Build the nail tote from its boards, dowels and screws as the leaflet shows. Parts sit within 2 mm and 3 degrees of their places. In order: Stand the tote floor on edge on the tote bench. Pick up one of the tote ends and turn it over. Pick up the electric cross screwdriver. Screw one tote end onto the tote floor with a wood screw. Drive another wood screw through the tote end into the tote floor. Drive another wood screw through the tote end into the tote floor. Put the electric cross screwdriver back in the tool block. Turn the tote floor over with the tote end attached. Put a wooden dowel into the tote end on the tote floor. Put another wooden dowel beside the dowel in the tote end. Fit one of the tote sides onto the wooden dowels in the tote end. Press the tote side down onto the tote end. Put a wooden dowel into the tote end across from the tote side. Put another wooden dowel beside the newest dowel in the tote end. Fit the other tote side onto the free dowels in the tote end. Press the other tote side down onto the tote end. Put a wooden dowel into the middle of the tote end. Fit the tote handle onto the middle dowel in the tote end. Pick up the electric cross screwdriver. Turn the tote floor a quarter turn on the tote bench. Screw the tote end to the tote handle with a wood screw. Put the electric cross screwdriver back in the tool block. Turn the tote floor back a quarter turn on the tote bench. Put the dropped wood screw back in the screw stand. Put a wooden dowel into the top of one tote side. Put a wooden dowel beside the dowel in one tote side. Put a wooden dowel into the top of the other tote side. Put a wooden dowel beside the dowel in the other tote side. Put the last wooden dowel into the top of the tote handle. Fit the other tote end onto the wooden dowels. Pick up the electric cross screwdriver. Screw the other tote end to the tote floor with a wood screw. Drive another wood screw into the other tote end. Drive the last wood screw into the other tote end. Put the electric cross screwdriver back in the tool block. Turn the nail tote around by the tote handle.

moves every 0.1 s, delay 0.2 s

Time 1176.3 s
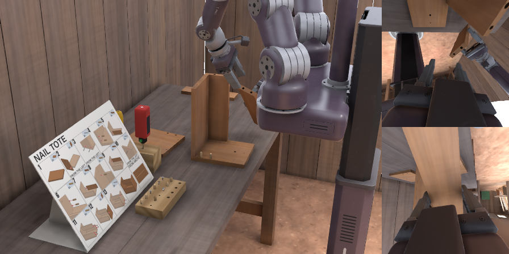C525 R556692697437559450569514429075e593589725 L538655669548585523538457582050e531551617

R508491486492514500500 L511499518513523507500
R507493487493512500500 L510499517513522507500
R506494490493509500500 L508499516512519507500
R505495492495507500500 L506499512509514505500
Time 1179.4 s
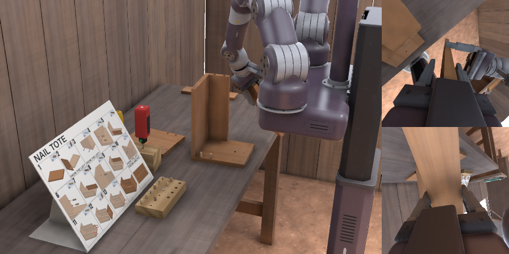C525 R561688689424552460546499411075e608590721 L557679687545586523576449540050e540572634

L500500499500500500460
L500500499500500500460
L500500499500500500460
L500500499500500500480
hold
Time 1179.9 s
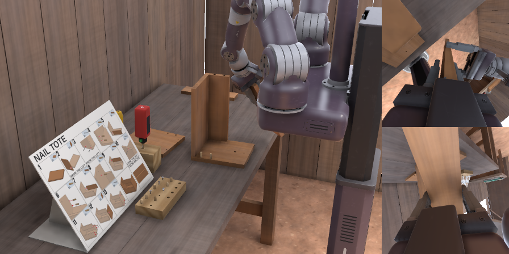C525 R561688689424552460546499411075e608590722 L557679687545586523576449540020e540572634

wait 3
R500499498500500500519
hold
R500499499
hold
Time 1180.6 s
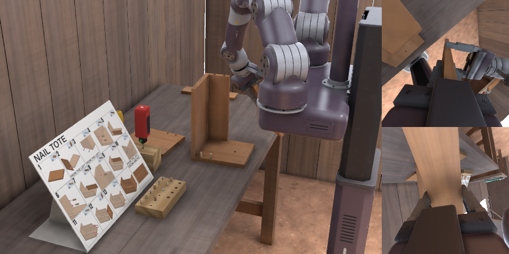C525 R560688689424551460546499411093e608590721 L557679687545586523576449541020e540572635

R502498500
R505496501
R510494503
R513491505
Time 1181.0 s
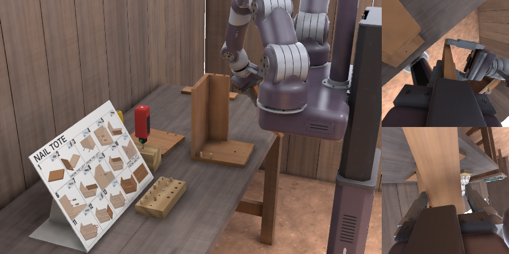C525 R561688689424551460546499411094e609589721 L557679687545586523576450541020e540572635

R514490506
R512492505
R507495502
R503497500
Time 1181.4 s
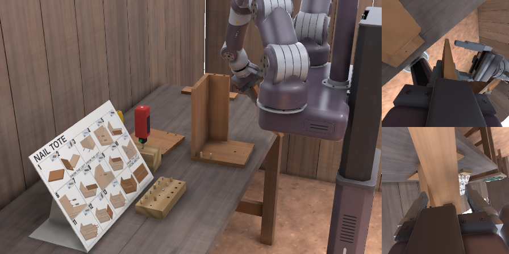C525 R566684692424552460546499411094e613585720 L557679687545586523576449540020e540572635

hold
hold
L496497496499497501500
L490496492498494502500
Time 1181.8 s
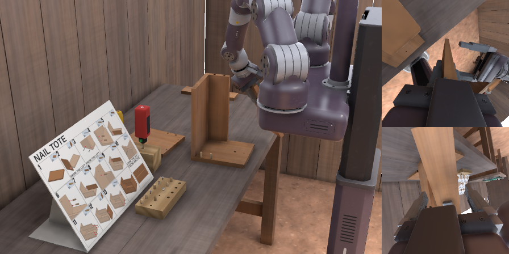C525 R567683692424551460546499411094e614585720 L557679687545586523576450540020e540572635

L480495486495490505500
L472494481492485507500
L466492477490482508500
L464491474490480508500
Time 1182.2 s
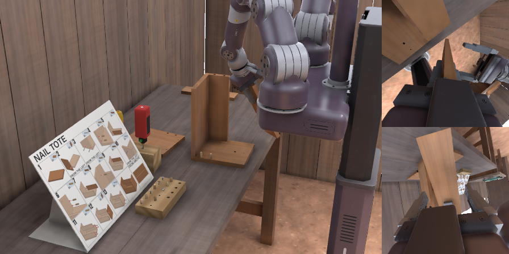C525 R567683692424551460546499411094e614585720 L551678683538590523574456551020e539567632

L463491474489480509500
L463492474489479509500
L462492473489479509500
L463491474489480509500
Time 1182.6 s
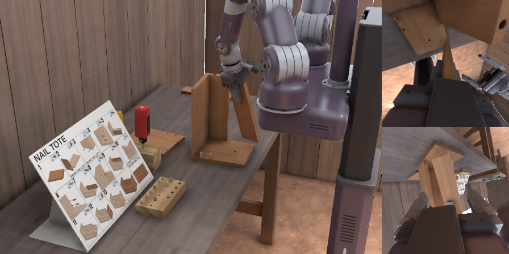C525 R567683692424551460546499411094e614585720 L536675673520596517560474576020e536559627

L464492476490481509500
L467495480491483508500
L472498486494488505500
L478501494497494503500
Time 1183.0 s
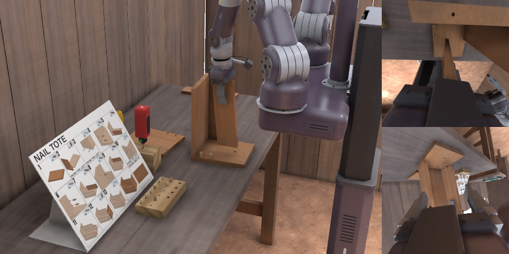C525 R567683692424551460546499411094e614585720 L521672663505600506538493592020e533556624

L485503498498497502500
L492502500499499501500
L497500500
hold
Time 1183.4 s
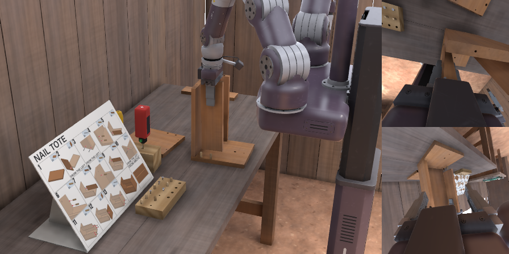C525 R567684692424551460546499411094e614585720 L513673661501600501530499595020e530558624

hold
L497500500500500502500
L494501501500500503500
L494501501499500503500
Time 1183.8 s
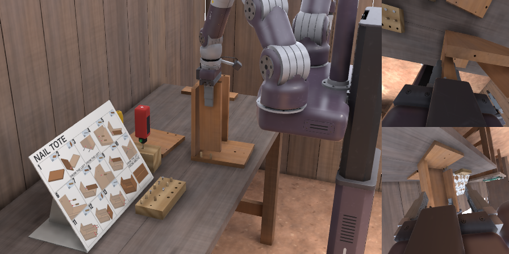C525 R567683692424551460546499411094e614585720 L513673661500600501530499595020e530558625

L495501500
L497502499500500502500
L499503499
L500503499
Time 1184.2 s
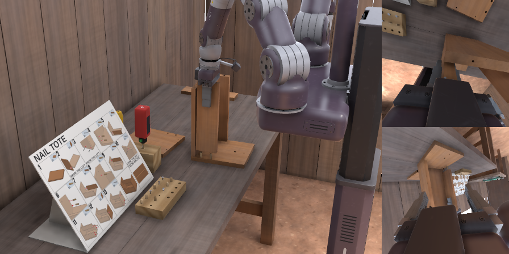C525 R567684692424551460546499411094e614585720 L510674662497600500530501595020e529559626

L500504499
L499504499
L499503499
L499501499
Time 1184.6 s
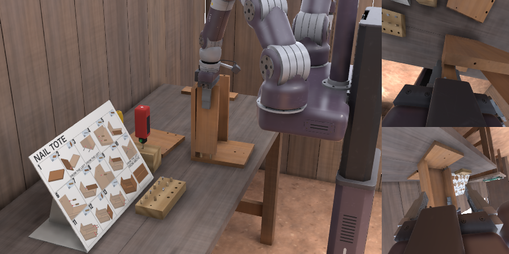C525 R567683692424551460546499411094e614585720 L510676662496600500530501595020e529561626

hold
hold
L500503499
L500506499
L499508499
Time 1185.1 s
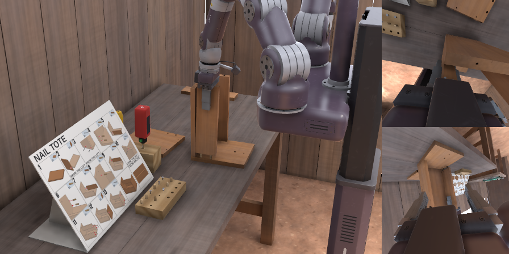C525 R568683692424551460546499411094e614585720 L510676662496600500531501595020e529561627

L499511499
L498512499500500499500
L497513499
L497514499500500498500
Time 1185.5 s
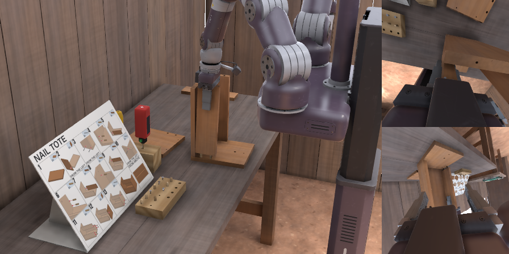C525 R568683692424551460546499411094e614585720 L511677662495600500531502595020e529561627

L497514499500500497500
hold
hold
hold
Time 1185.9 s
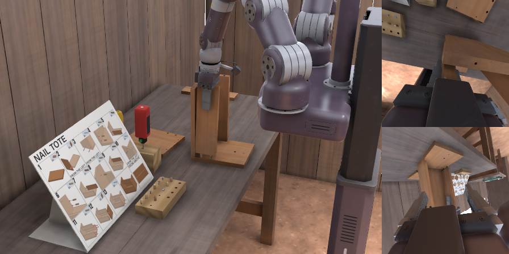C525 R568683692424551460546499411094e614585720 L510676662497600499531502595020e528562627

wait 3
L499510498
L499506498
L500501499
L501498499
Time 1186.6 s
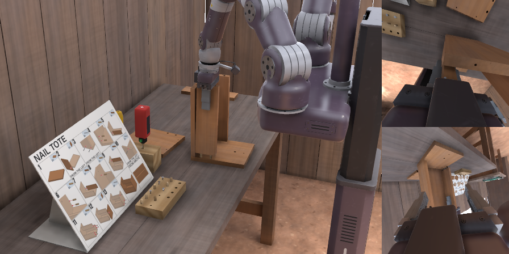C525 R568684692424551460546499411094e614585720 L510676662497600499531501595020e528561627

L501497499
hold
hold
L502493499
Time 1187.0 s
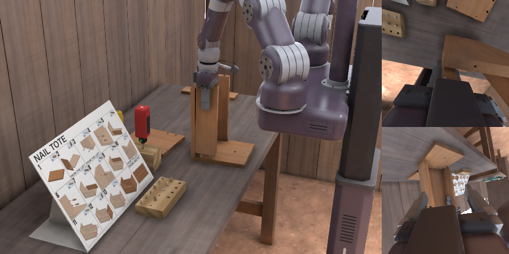C525 R567683693424552460546499411094e614585720 L510676662498600499531501595020e528561626

L503490499501500501500
L502491499
hold
hold
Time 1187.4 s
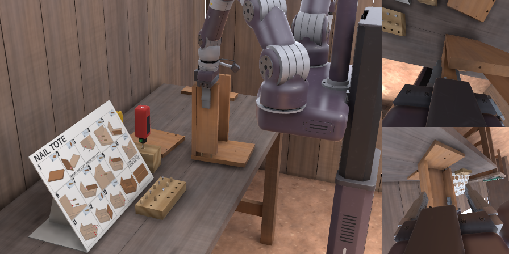C525 R567683693424551460546499411094e614585720 L511675662498600499530502595020e529560626

hold
L504496499501500502500
L507495499500499503500
L506497499
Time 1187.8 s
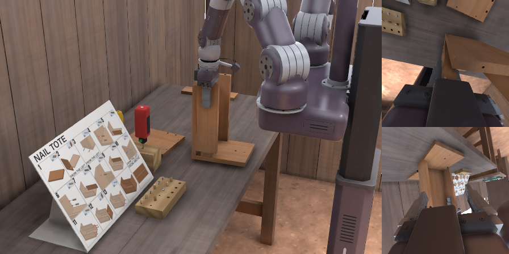C525 R567683692424551460546499411094e614585720 L511674662497600499530502595020e530559626

L503500499
L501501499
L501502499
L501503499
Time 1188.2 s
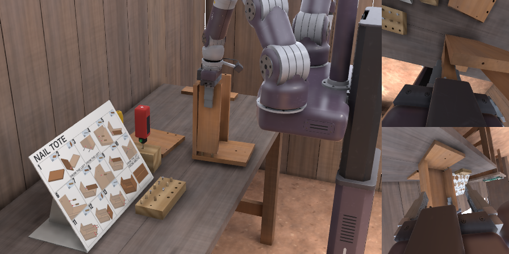C525 R567683692424551460546499411094e614585720 L512675662496600498528503596020e531559626

L501503499
L501501500
hold
L501498500501500500500
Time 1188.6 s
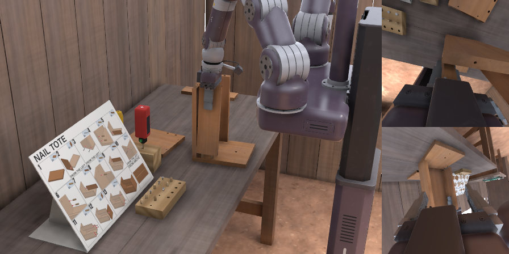C525 R567683692424551460546499411094e614585720 L512676661495600498529503596020e531561627

L501498500
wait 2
L501501500
L501504500
L501507500
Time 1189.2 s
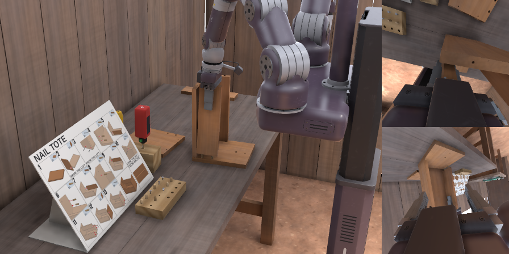C525 R567683692424551460546499411094e614585720 L512677662495600498528503596020e531561627

L500509500
L499510500501500498500
L498511500
L498512499501500497500
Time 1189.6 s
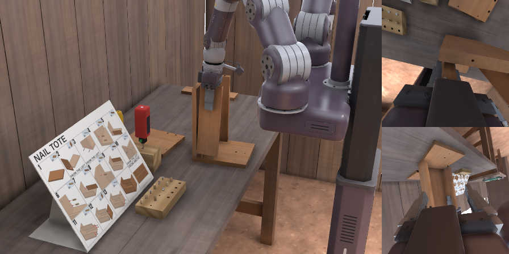C525 R568683692424551460546499411094e614585720 L512677662494600498528504596020e531561628

L498512499501500497500
hold
hold
hold
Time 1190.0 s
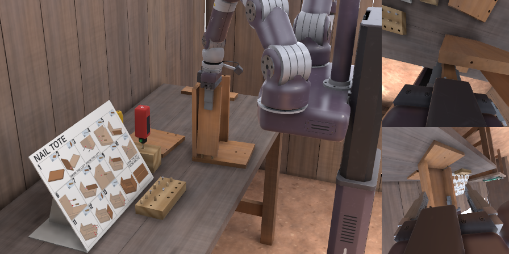C525 R568683692424551460546499411094e614585720 L512677662495600497528504596020e530562628

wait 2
L500509499
L501505499
L501501499
L502497500
hold
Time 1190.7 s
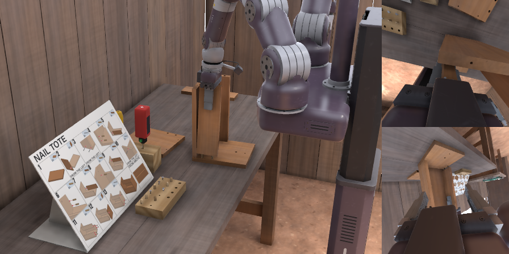C525 R567684692424551460546499411094e614585720 L512677662496600497528504596020e530561628

hold
hold
L501494498
L501491498
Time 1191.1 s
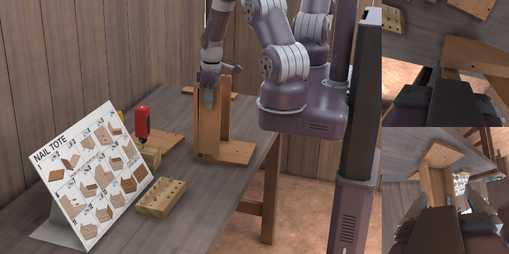C525 R567683692424551460546499411094e614585720 L512676662498600498528503596020e530561627

L501492499
hold
hold
L500499498
